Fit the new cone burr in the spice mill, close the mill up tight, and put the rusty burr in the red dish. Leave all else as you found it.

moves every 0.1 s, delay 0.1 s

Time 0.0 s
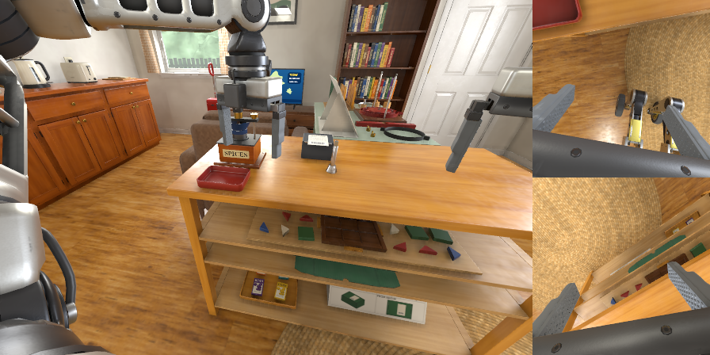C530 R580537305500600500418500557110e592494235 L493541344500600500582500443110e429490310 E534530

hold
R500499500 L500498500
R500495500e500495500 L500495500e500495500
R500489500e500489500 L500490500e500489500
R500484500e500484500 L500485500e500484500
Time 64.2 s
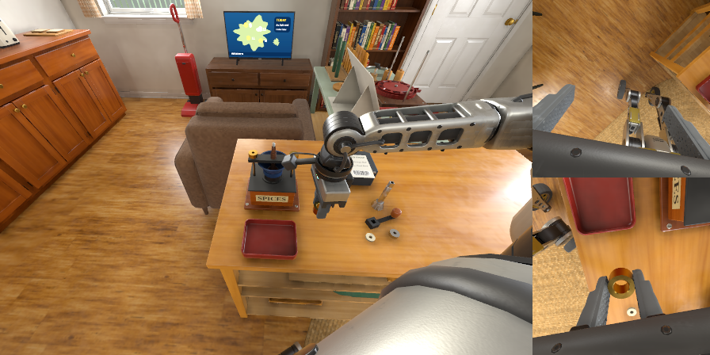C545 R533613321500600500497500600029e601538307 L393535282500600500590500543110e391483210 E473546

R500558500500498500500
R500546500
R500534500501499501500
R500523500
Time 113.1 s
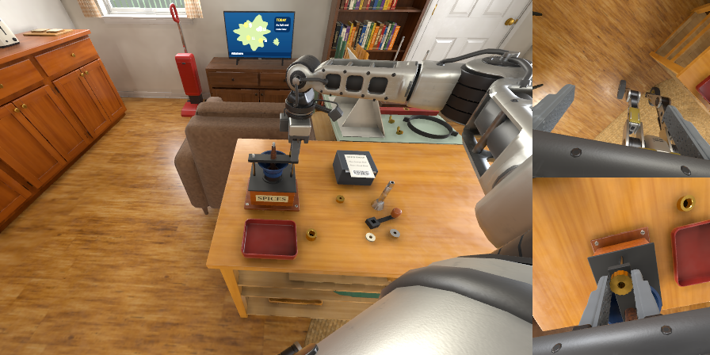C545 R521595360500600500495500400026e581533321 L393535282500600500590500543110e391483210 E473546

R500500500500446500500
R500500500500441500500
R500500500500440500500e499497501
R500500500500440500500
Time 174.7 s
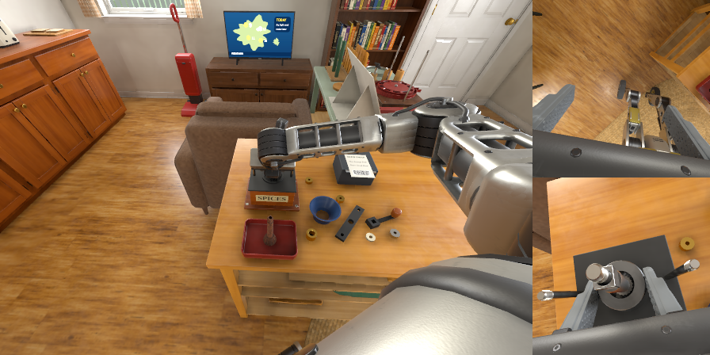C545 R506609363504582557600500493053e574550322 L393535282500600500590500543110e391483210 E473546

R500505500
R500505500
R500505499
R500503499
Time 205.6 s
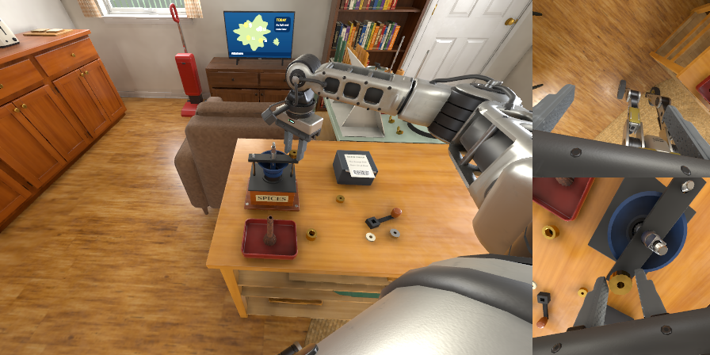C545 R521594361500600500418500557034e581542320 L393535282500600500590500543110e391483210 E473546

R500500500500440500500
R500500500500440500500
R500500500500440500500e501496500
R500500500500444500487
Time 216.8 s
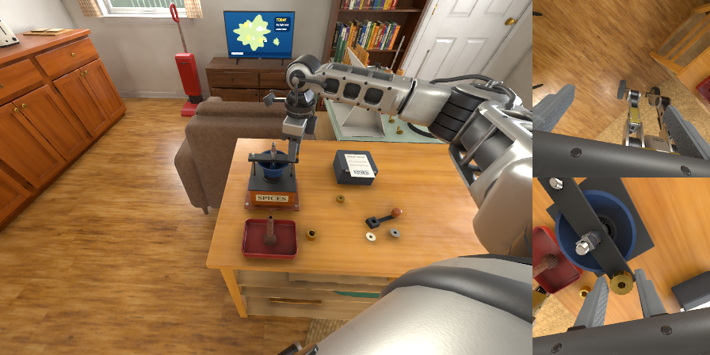C545 R521595360500600500516500599034e581542320 L393534282500600500590500543110e391483210 E473546

R500500500500441500500
R500500501500440500500
R500500501500440500500
R500500500500440500500
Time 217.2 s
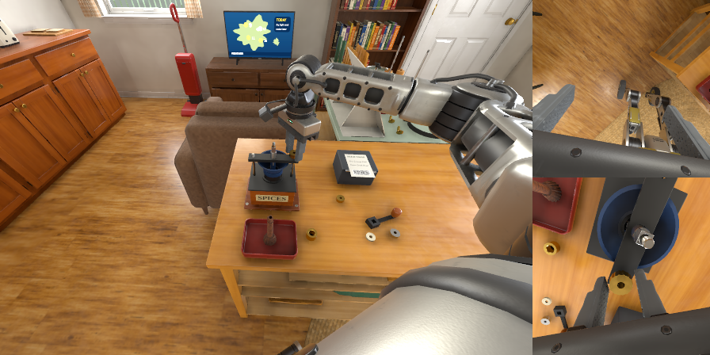C545 R521595361500600501433500574034e581542320 L393535282500600500590500543110e391483210 E473546

R500500500500440500500
R500500500500440500500
R500500500500440500500
R500500500500440499500
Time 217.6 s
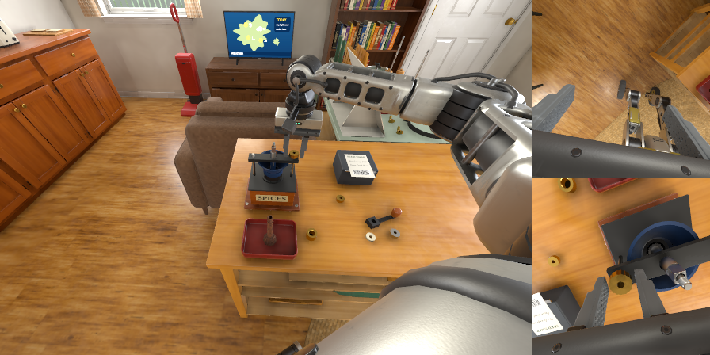C545 R521595361499600500400499494034e581541320 L393535282500600500590500543110e391483210 E473546

R500500500500444499500
R500500500500465500500
R500500500500487500500
hold
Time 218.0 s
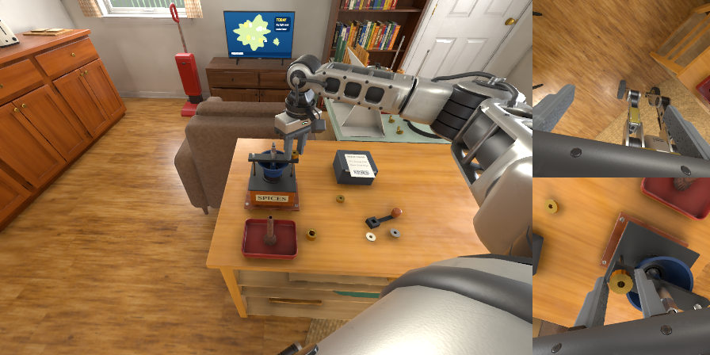C545 R521595361500600500417500444034e581541320 L393535282500600500590500543110e391483210 E473546

hold
R500500500500500500487
hold
hold
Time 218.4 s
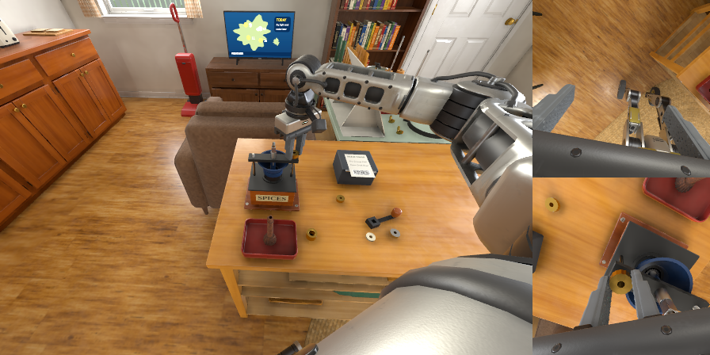C545 R521595361500600500418500443026e581541320 L393535282500600500590500543110e391483210 E473546

hold
R500500500500505500500
R500500500500525500500
R500500500500547500500e500499500
R500500500500558500500
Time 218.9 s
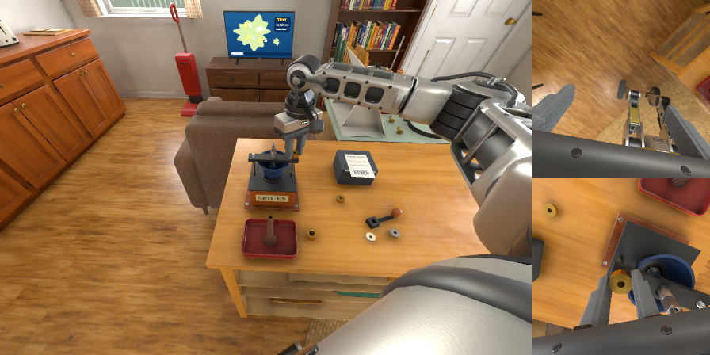C545 R521595361500600500406500466026e581541320 L393535282500600500590500543110e391483210 E473546

R500500500500560500500
R500500499500560500500
R500500499500560501500
R499500500500560501500
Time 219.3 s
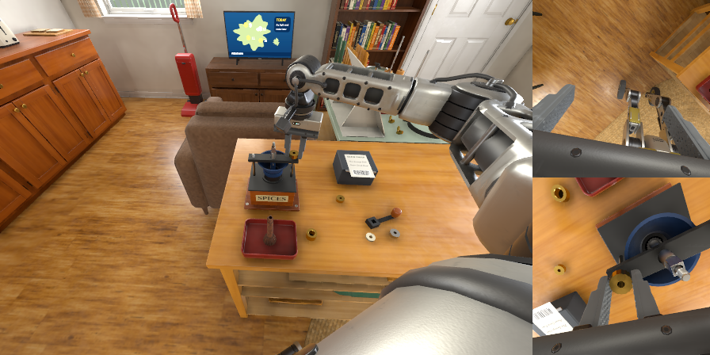C545 R521595361500600500414500552026e581542320 L393535282500600500590500543110e391483210 E473546

R499500500500560500500e500499500
R499500500500560500500
R499500500500560500500
R499500500500560500500
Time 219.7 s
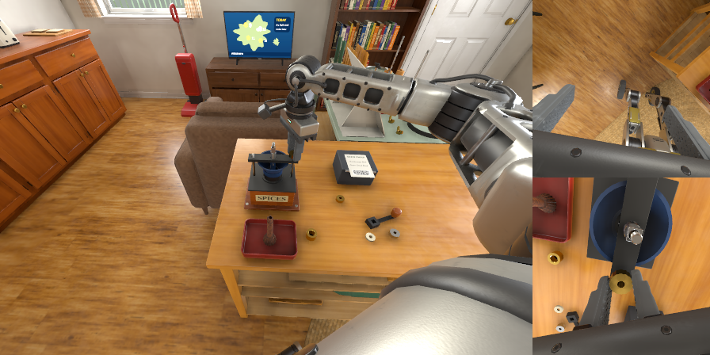C545 R521595361500600500487500599026e581542320 L393535282500600500590500543110e391483210 E473546

R499500500500560500500
R499500500500560500500
R499500501500560500500
R499500501500560500500
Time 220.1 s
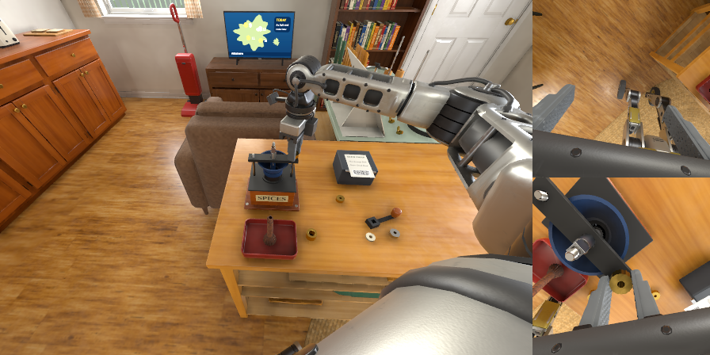C545 R521595360500600500569500572026e580544320 L393535282500600500590500543110e391483210 E473546

R499500501501560500500
R499500501501560500500
R500500501501560500500e501498500
R500500501501560500500
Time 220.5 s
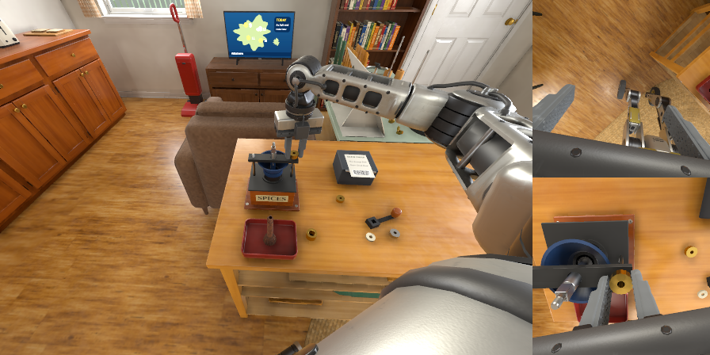C545 R521595360500600500600500491026e580544320 L393535282500600500590500543110e391483210 E473546

R500500501500560500500
R500500501500560500500
R500500501500560500500
R500500501500560500500
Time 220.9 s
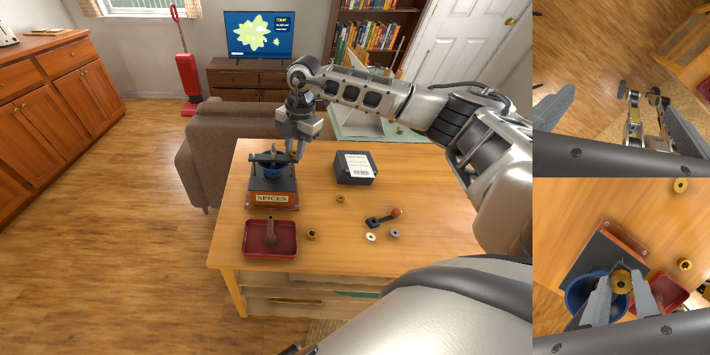C545 R521595360500600500555500417026e580545320 L393535282500600500590500543110e391483210 E473546

R500500501500556500510
R500500501500536500508
hold
R500501499500502500500
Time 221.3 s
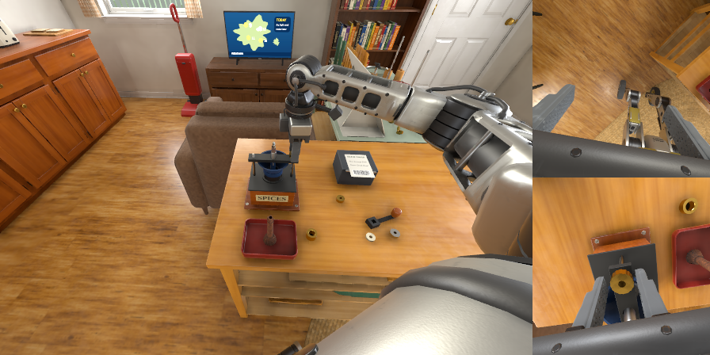C545 R521595361500600500493500400034e580546320 L393535282500600500590500543110e391483210 E473546

R500501499500496500500
R500500500500476500500
R500500500500454500500
R500500500500444500500
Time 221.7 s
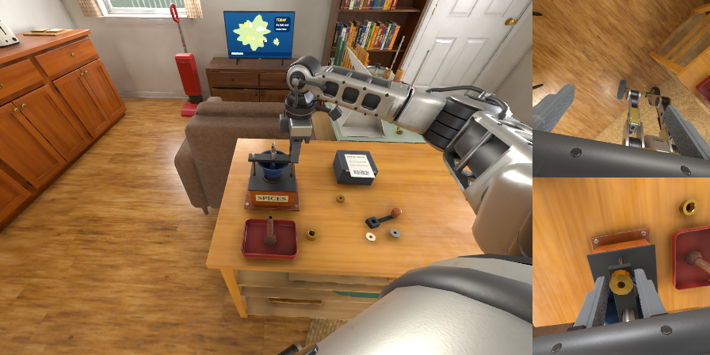C545 R521595361500600500517500402034e580546320 L393535282500600500590500543110e391483210 E473546

R500500500500442500500
R500500500500442500500
R500500500500442500500
R500499500500442500500
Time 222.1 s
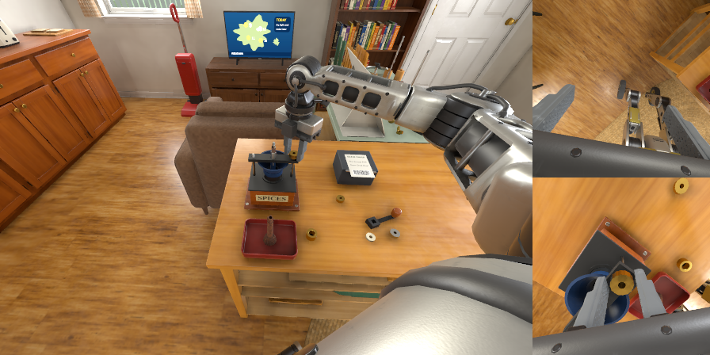C545 R521595361500600500586500449034e580545320 L393535282500600500590500543110e391483210 E473546

R500500500500442500500
R500500500500442500500e502494500
R500500500500442500500
R500500500500442500500
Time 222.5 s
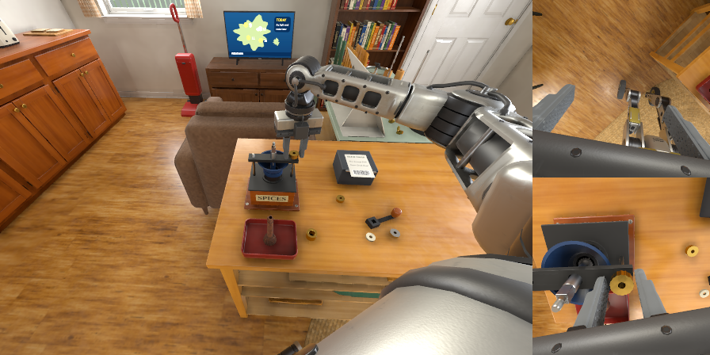C545 R521595361500600500594500533034e580543320 L393535282500600500590500543110e391483210 E473546

R500500500500442500500
R500500500500442500500
R501500500500442500500
R500500500500442500500
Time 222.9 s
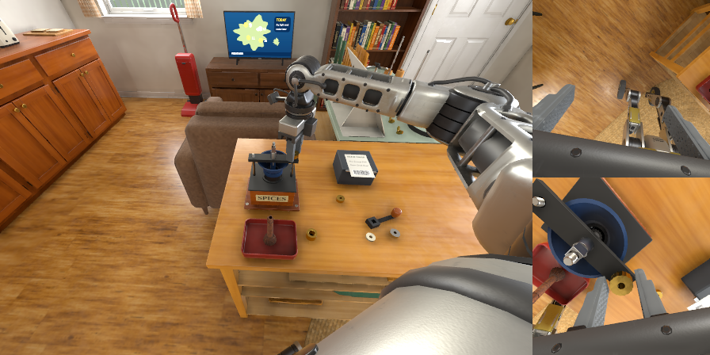C545 R521595361500600500536500593034e580543320 L393535282500600500590500543110e391483210 E473546

R500500500500443501500
R500500500500443500500
R500500500500442500500
R500500500500442500500
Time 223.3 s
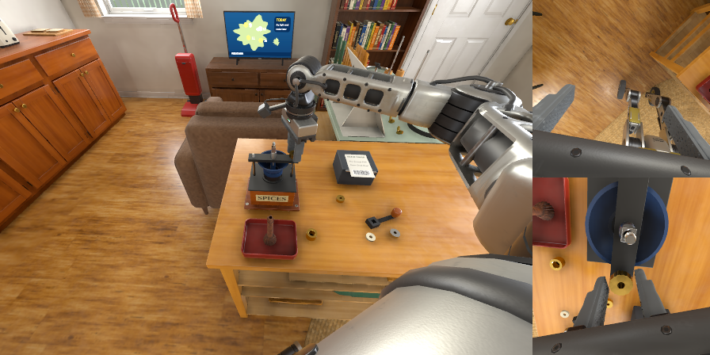C545 R521595361500600500453500588034e581542320 L393535282500600500590500543110e391483210 E473546

R500500500500446500487
R500500500500466500500
R500500500500487500500
hold
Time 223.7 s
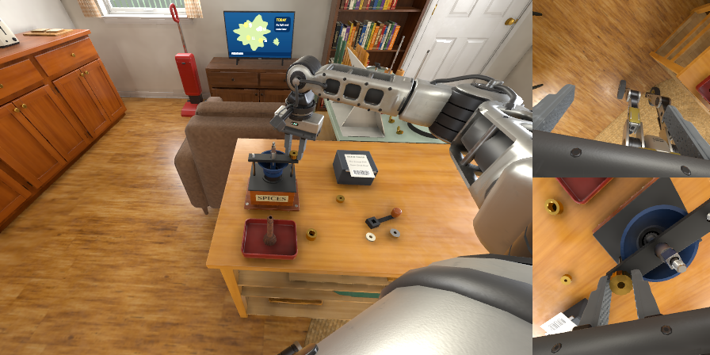C545 R521595361500600500410500544026e581542320 L393535282500600500590500543110e391483210 E473546

R500500500500504500500
R500500500500525500500
R500500500500546500500e499498501
R500500500500556500500
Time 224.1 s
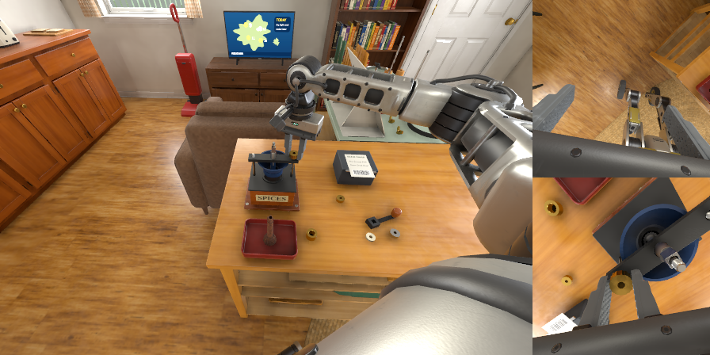C545 R521595361500600500423500564026e581542320 L393535282500600500590500543110e391483210 E473546

R500500500500558500500
R500500500500558500500
R500500500500558500500
R500500500500558500500
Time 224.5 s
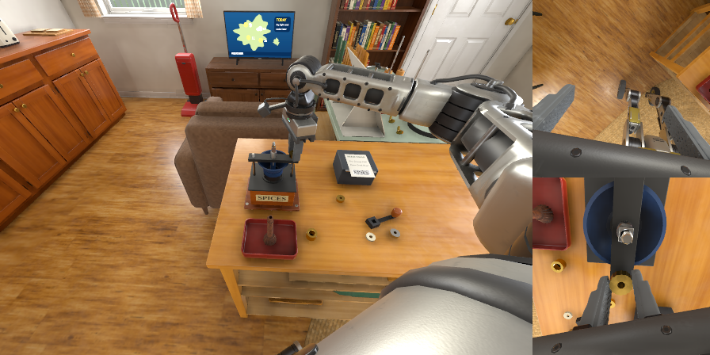C545 R521595360500600500498500600026e581542320 L393534282500600500590500543110e391483210 E473546

R500500500500558500500
R500500500500558500500
R500500500500558500500
R500500500500558500500
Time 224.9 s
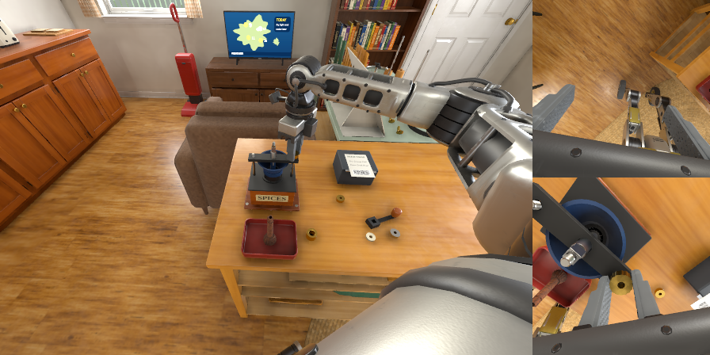C545 R521595360500600500575500566026e580544320 L393534282500600500590500543110e391483210 E473546

R500500500500558500500e500499500
R500500500500558500500
R500500500500558500500
R500500500500558500500
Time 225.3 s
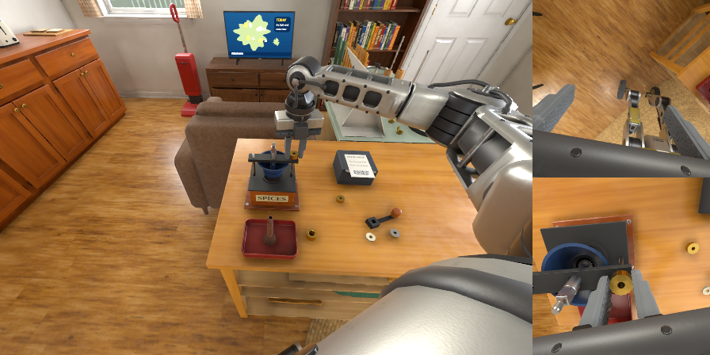C545 R521596360500600500599500486026e580544320 L393535282500600500590500543110e391483210 E473546

R500500500500558500500
R500500500500558500500
R500500500500558500500
R500500500500558500500
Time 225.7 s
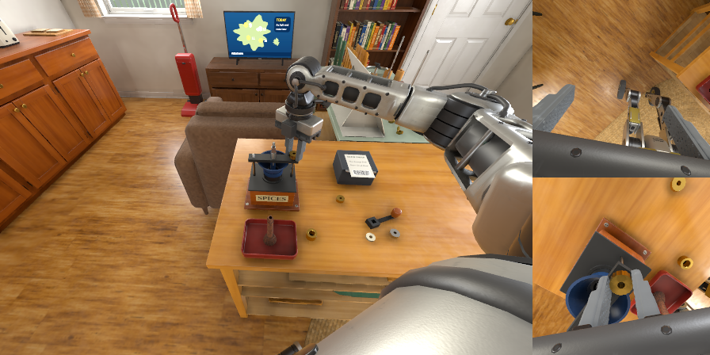C545 R521596360500600500553500415026e580546320 L393535282500600500590500543110e391483210 E473546

R500500500500554500500
R500500500500534500500
hold
hold
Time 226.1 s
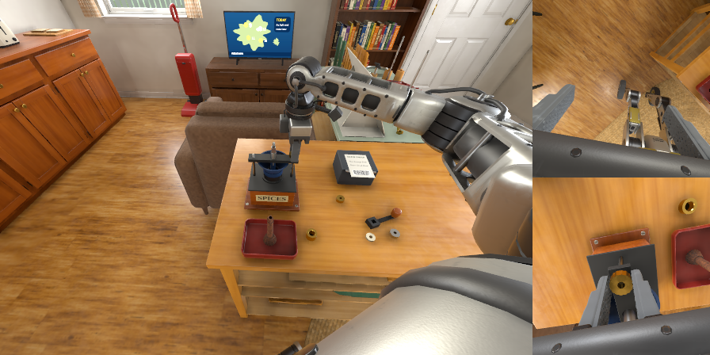C545 R521596360500600500494500400026e580547320 L393535282500600500590500543110e391483210 E473546

R500500500500500500500
R500500500500500500514
hold
hold
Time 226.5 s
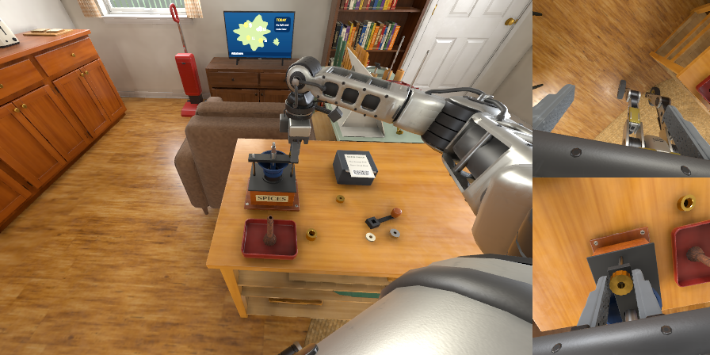C545 R521596360500600500493500400040e580547320 L393535282500600500590500543110e391483210 E473546

hold
R500498500
R500487500
R500474500
R500465500e498484504
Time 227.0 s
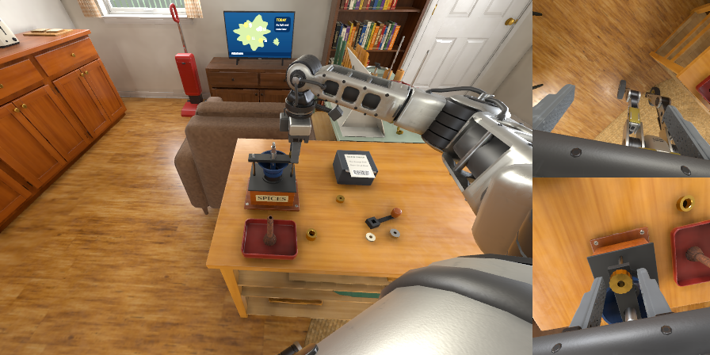C545 R521592361500600500494500400040e580545320 L393535282500600500590500543110e391483210 E473546

R503462500500497500500
R516465498500490500500
R533473495500483500500
R548485492500480500500
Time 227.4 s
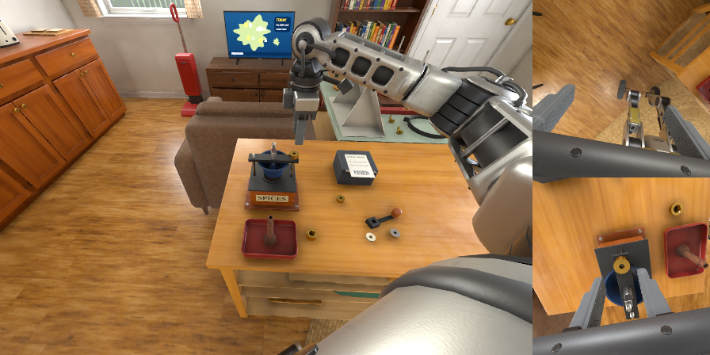C545 R526576360500600500504500400040e585538319 L393535282500600500590500543110e392483210 E473546

R557498490500479500500
R559510490500477500500
R556520491500475500500
R546534493500474499500
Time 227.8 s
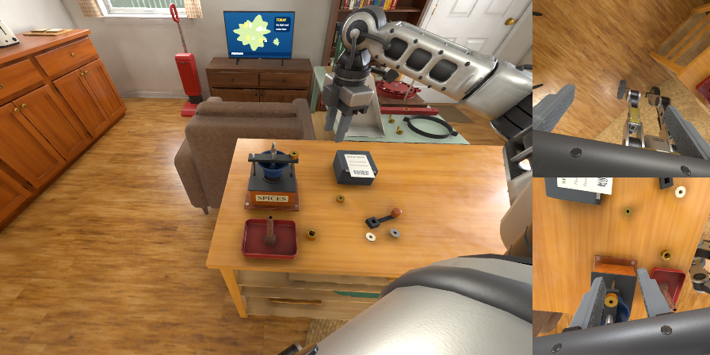C545 R549577355499600501536501407040e603536304 L393535282500600500590500543110e391483210 E473546

R534547495499473499500
R520555497500475500500
R510559499500477500500
R503560499500479500500
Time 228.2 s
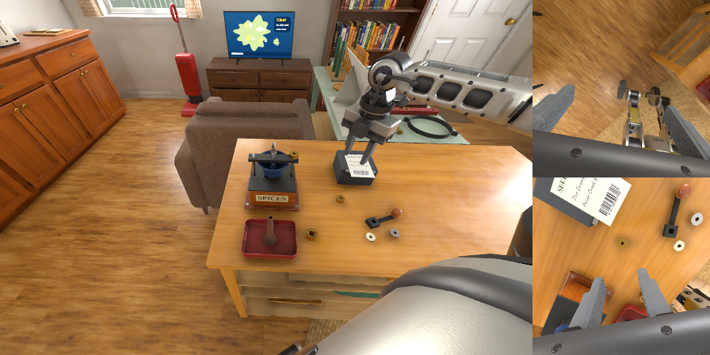C545 R562598353500600500568500427040e608537298 L393535282500600500590500543110e391483210 E473546

R500559500500481500500
R500551500501484500500
R500541500501487500500
R500529500500491500500
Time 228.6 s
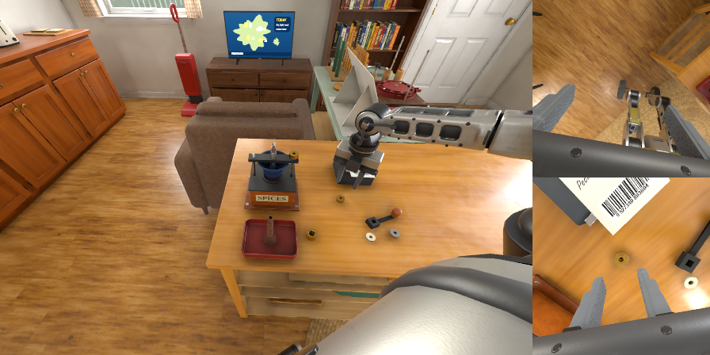C545 R563622353500600500585500448040e605543300 L393535282500600500590500543110e391483210 E473546

R500519500500494500500
R500509501
R500502500
hold
